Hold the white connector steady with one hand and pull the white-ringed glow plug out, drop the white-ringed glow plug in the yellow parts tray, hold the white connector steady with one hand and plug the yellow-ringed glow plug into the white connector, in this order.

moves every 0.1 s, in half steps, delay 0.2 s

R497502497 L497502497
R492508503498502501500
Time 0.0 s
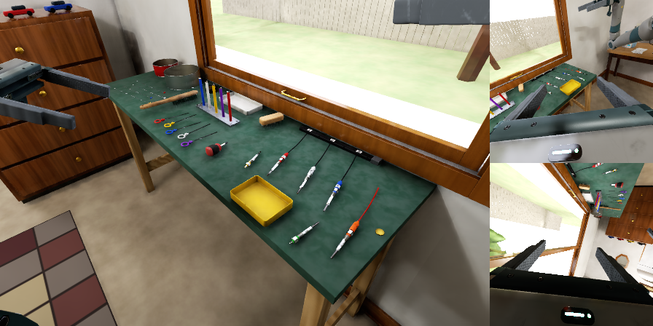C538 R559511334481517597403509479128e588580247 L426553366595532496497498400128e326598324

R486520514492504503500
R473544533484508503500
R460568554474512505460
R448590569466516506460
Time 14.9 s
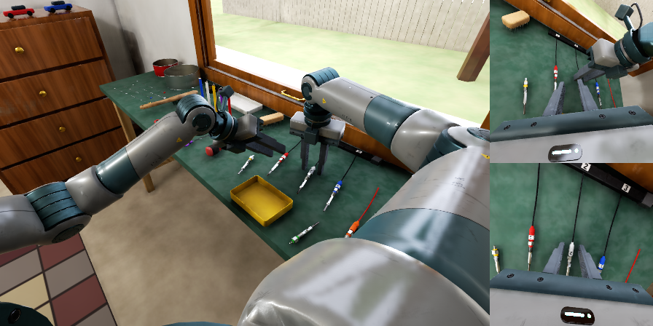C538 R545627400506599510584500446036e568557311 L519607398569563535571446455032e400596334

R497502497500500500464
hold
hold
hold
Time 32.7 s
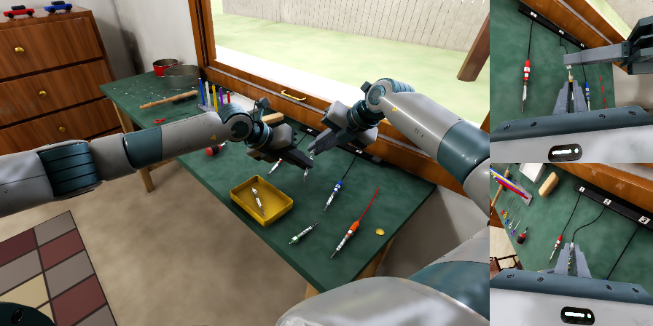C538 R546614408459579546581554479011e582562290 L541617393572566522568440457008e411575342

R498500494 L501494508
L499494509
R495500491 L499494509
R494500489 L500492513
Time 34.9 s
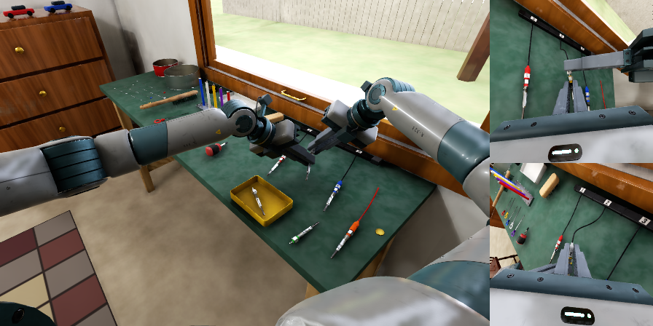C538 R546614408459579546581555479011e581562290 L543616396572566522568440457008e415573341

R495494498515492499500 L490502482
R496494499510494499500 L489504481
L488504479
hold
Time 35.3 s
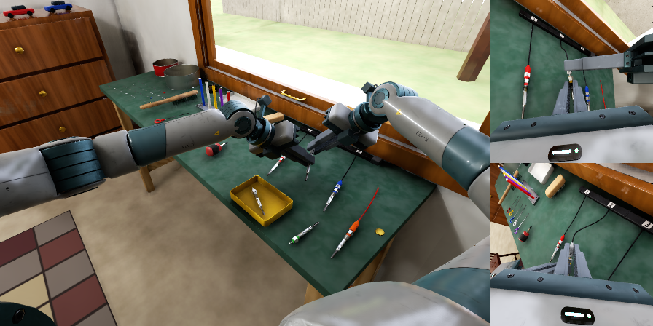C538 R545614408456575549582556487011e582563288 L542616396572566522568440457008e414574341

hold
R497498499502500499500
L495500493
hold
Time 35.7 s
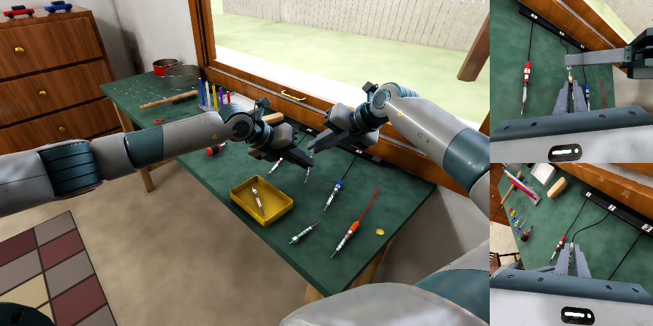C538 R545613408456574550582556489011e583563287 L541617394572566522568440457008e412575342

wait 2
L497496497500502500500
L497494499500504500500
L499492503
L499494503
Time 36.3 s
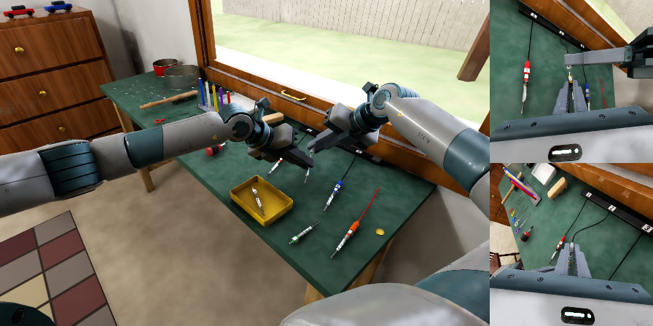C538 R545613409456574551582556489011e583564287 L541617394572566522568440457008e412575342

R497500497 L499494504
L500494506
R496502495 L498492507
R495502493 L499490509
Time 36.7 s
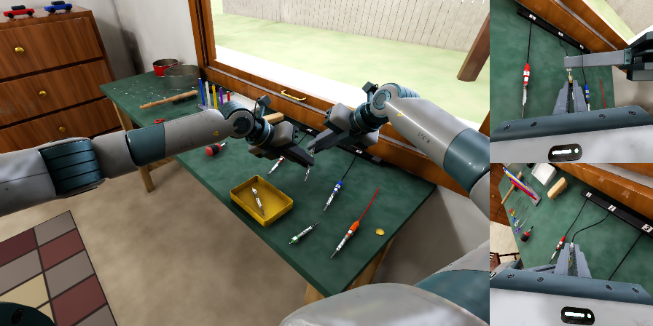C538 R545613409456574551582556489011e583564287 L542616395572566521567440456008e413574342

R495502491 L497490510
L497488510
L496490508
hold
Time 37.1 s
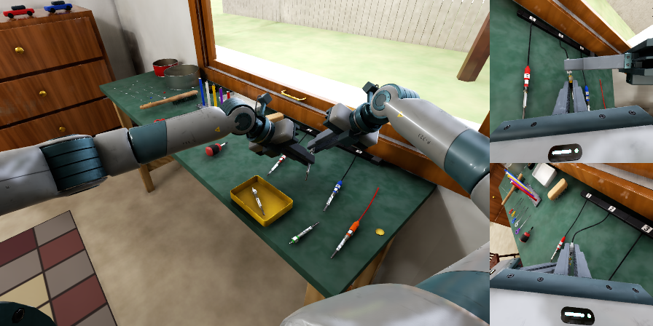C538 R545613409456574552582556489011e583564287 L542615396572566520567440456008e414573341

hold
hold
R492510484494498500500 L496494506506496498500
R493512479490496501500 L496494508508494497500
R492514477 L496492512509492497500
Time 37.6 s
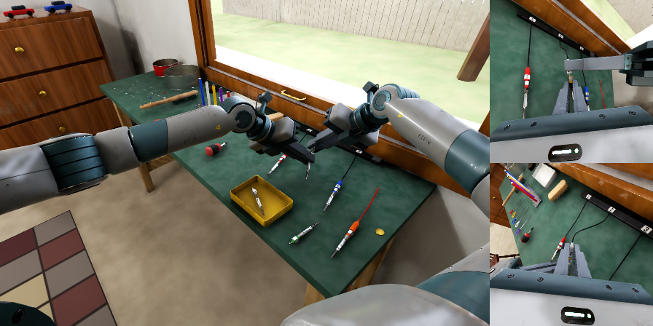C538 R545612409456573552582556489011e583564287 L543615397572567519567440456008e415572341

R493514479489496500500 L498490518
R491512480 L497488520
hold
hold
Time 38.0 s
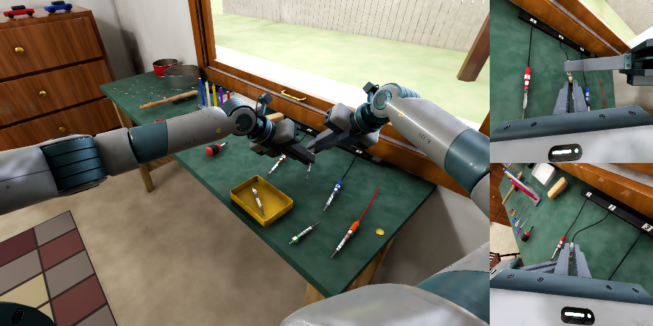C538 R545613408456574550582557489011e583564287 L543615397572566522568441456008e415572341

hold
R493512479 L495490517
R493514479 L496488518
R492514477492496501500 L496488518508494497500
R491514480 L495488517
R492510484494496500500 L496492512505494496500
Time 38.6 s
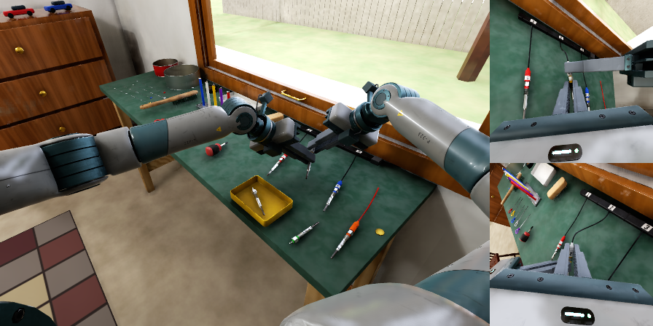C538 R545613408456574551582556488011e583563287 L543615397572566521568441456008e415572341

R494508489496498499500 L494494506503496497500
R495504493499498498500 L494496500501498497500
R497502497 L494498496499500498500
R498500501502500499500 L495498491
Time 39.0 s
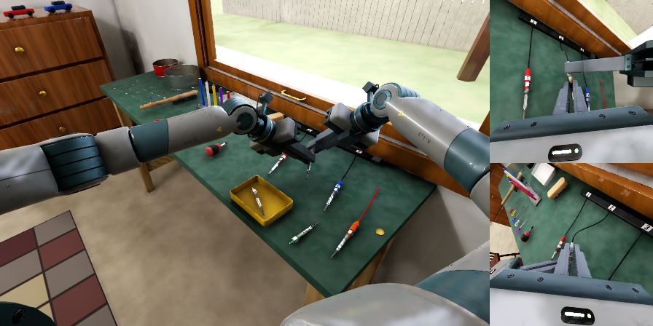C538 R545613408456574551582556489011e583563287 L543615397572566522568441456008e415572341

R501498502 L495498491498502501500
hold
L494498489
hold
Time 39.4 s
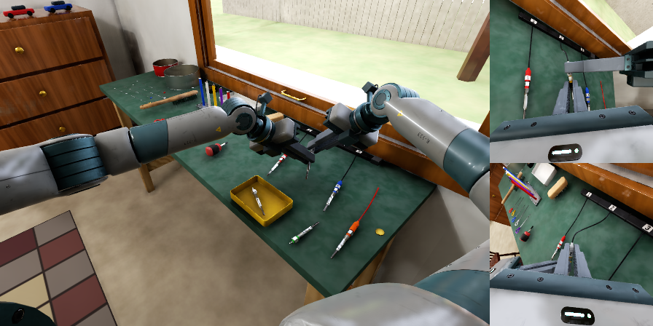C538 R545613408456574550582556489011e583564287 L543615397572566521568440456008e415572341

hold
hold
L494498489500500500522
hold
hold
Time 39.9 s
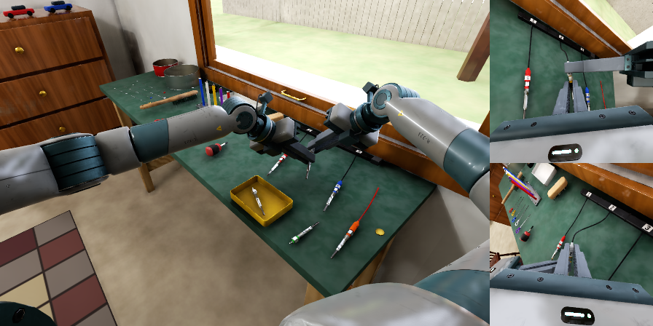C538 R545613408455574550582557489011e583564287 L543615397572566521568441456008e415572341

hold
L490494495
L480486492
L459470493501498502500
L434450493501494508500
